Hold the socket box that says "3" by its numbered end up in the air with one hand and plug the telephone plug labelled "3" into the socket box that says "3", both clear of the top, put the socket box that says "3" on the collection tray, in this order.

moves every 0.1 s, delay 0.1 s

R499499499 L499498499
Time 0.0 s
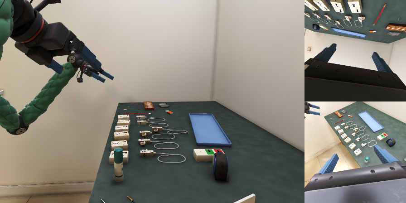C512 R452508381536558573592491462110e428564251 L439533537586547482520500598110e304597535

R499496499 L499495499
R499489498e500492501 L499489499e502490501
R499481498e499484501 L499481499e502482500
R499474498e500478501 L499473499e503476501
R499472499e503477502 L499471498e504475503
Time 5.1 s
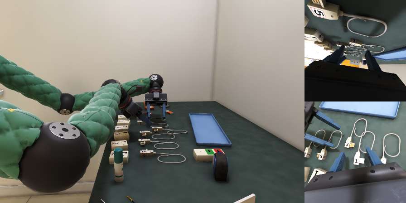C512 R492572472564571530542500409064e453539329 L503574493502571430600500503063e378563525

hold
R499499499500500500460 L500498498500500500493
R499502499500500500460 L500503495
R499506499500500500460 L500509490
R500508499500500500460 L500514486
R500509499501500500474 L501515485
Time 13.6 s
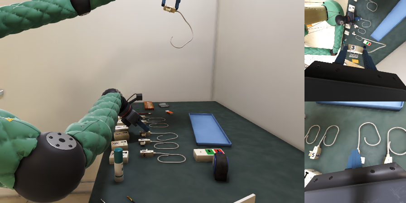C512 R493582472564570530542500409000e451544329 L515452477482594472596523517045e407436523

hold
hold
hold
hold
hold
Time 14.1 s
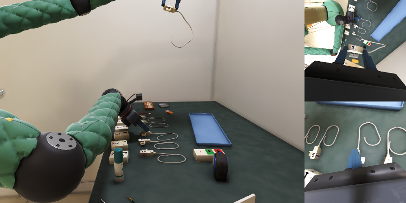C512 R493582472564570530542500409000e451544329 L515452477482594472596523517045e407436523

hold
hold
hold
hold
hold
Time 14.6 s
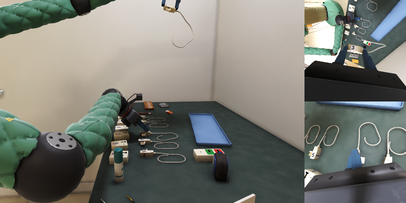C512 R493582472564570530542500409000e451544329 L515452477482594472596523517045e407436523

R499493499500500501511 L496507497503501500500
R498483499500500500523 L492518495507502500500
R491472496500501499500e508484501 L488530493512502500500e502499498
R480468491501502498511e513472498 L485537492516503500500e500492496
R467474486501503497500e511477495 L483543491518504501500e503496495
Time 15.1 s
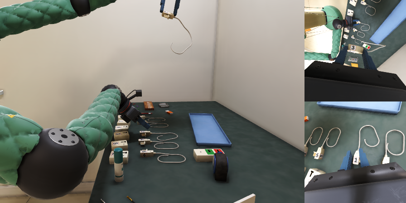C512 R489572470566569530541500409034e455537328 L512465475481598489596520517045e404434525

R457486483501504496512e510476496 L483545490518504501500e507504494
R453493482502505496500e512469499 L484547491519504501500e510508493
R453493482502505496511e512465503 L485547493519504500500e511508492
R452494482501505496500e512460509 L485548491519505500500e512498485
R453495482501505496507e512455516 L484545491519504501500e513491480
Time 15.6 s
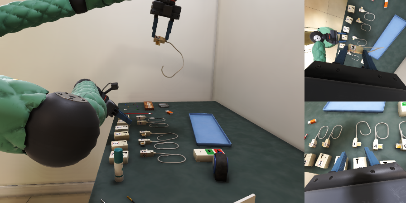C512 R467568462573563527534500406057e461519327 L504489471481596521597516516045e405433524

R464505485501505496500e508460520 L484541491518504501500e515496479
R478517490501504496500e504471522 L485538491516504500500e517504481
R493521496501503497500e502479520 L488533493513503500500
R503518499e501481516 L492523495510502500500
R504511500500501500500e500490510 L496511496
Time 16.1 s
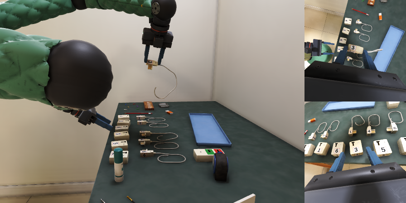C512 R455574457579557523528500404064e464502338 L497510468482585549598512514045e410431516

R500502499500501500500 L498501497
hold
hold
R499499499
hold
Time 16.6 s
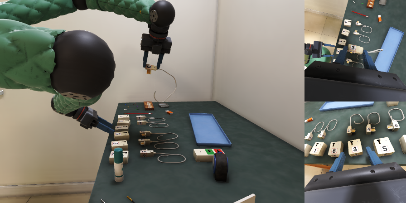C512 R456576457579557522527500404064e464501339 L496511467483584551598512514045e410431516

hold
R499500499 L500499499
hold
R499499499 L499498499
hold
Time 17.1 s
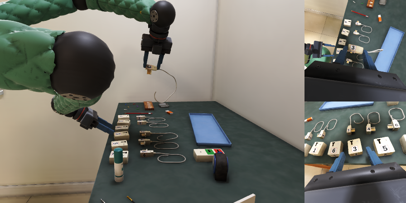C512 R456576457579557522527500404064e464502339 L497512467483584551598512514045e410431516

hold
hold
R505503501500500500493
R510509503
R514513504
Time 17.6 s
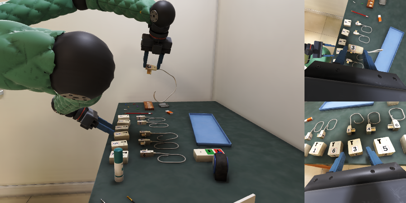C512 R458577458579557522527500404062e464503339 L497511467483584551598512514045e410431516

R515514504
R514512504
R511510503e499504502
R506505501e499503502
hold
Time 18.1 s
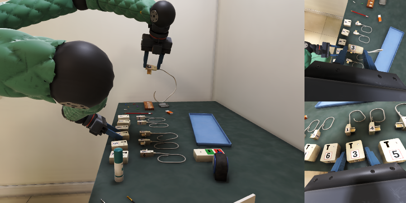C512 R465585460579557522527500404057e463505339 L497511467483584551598512514045e410431516

hold
R499498499500500500460
R499499499500500500460
R499499500500500500460
R499499500500500500460
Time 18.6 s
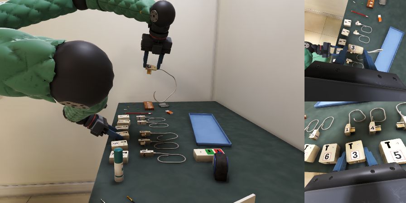C512 R465585460579557522527500404049e463506339 L497511467483584551598512514045e410431516

R499499499500500500490
R499499499500500500490
R500499499500500500490
hold
hold
R499499499
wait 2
R499490499
R499480499
R500468499499501500500e503482499
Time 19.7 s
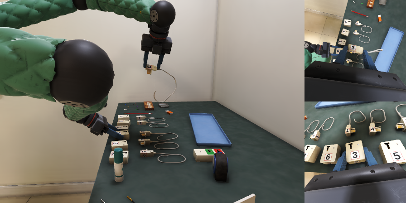C512 R465580460579558522527500404049e463504339 L497512467483584551598512514045e410431516

R502459498498501500500e504475498
R508455498496502501500e504473496
R516454498495503502500e503472497
R524457497493503502500e502472498 L499501498
R529460497492504502500e502473497 L499504497
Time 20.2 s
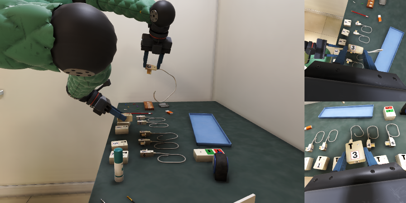C512 R472559460578561514523493403049e465488338 L497512467483584551598512514045e410431516

R532462497492504503500e500474501 L498508496
R531462497492504503500 L497511496
R528461498493504502500 L497513495
R522467499493503501500 L497517494
R514470501496502500500 L498514495
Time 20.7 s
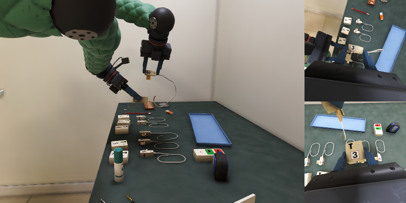C512 R488540459576565499517479404049e465473338 L496519465482584551598512514045e412434515

R505478502 L498510496
R500487501500500500500 L498505497
hold
hold
hold
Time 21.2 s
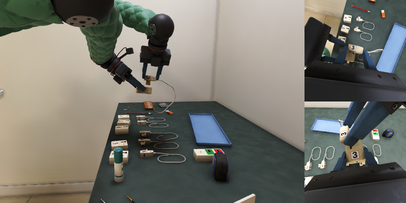C512 R489535460576566498517478404049e465470339 L496522465483584551598512514045e413436515

hold
R499498499
hold
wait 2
L498501497501500501500
L498504496502500501500
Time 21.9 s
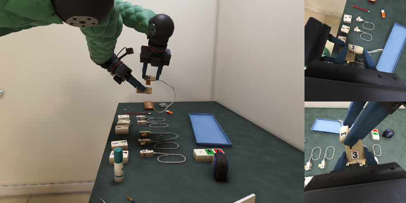C512 R489535460576566498517478404049e465470339 L496523465482584551598513514045e413436515

R499498498 L498506496
L499505496501500500500
L498505497
L498506497
L498506497
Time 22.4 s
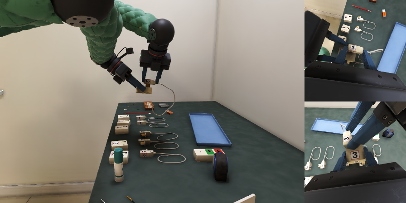C512 R489535460575566498517478404049e465471339 L495527463482583553598513514045e415438514

R499497499 L498507497
L498509496
R499497500500500499500 L498510496499500501500
R499496500 L499510496
L498511496498500501500
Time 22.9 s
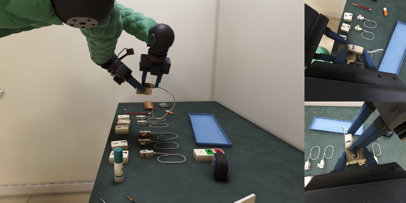C512 R489536459574567497516477404049e465471339 L495530462481582553598514514045e417440512

hold
hold
L498500499
L498496500499500499500
L498494500500500498500
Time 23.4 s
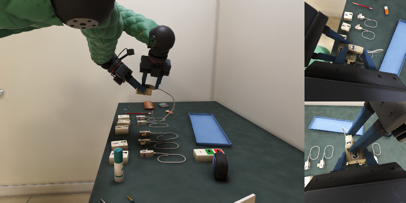C512 R489535460575567497516478404049e465471339 L495530462481583553598514514045e416440513

L499493500
L499494500
R499499499500500500500
R499500498
hold
hold
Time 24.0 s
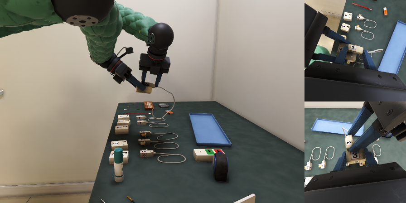C512 R489534460576565498516478404049e465470339 L495529463482583552598513514045e416439514

L499497499501500500510
L499497499501500500508
hold
L499498498500500500500
L500496497
L501488492
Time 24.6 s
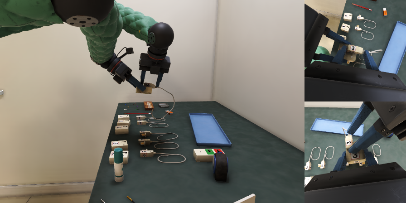C512 R489535460575566498516478404049e465470339 L495529463482583553598513514053e416439513

L503477487e507495486
L505464483e507489482
L506454484e505486482
L505447491e501484487
R502499500 L503444500e497483492
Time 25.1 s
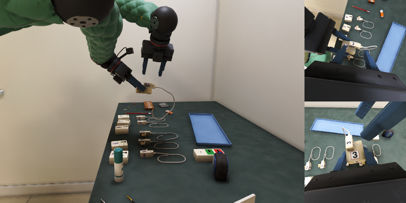C512 R489535460575566498516478404049e465470339 L498512456482583553598513514053e415429508

R510500502501500499500 L502443504e495478490
R520503503502500499500 L503444504e493469483
R532506504503500499500 L503446503e494472482
R542508505504500499500 L503449501e497482486
R547509506505499498500 L502462501
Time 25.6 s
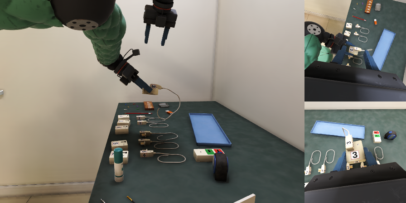C512 R500537462576565499516480403049e465474339 L500483459482583553598513514053e408413503

R550509508505499498500e500516506 L501473502
R551510508505500498500e499515508 L499487501
R550509508505500498500
R550509508505499497500
R549507508505499497500 L499497498
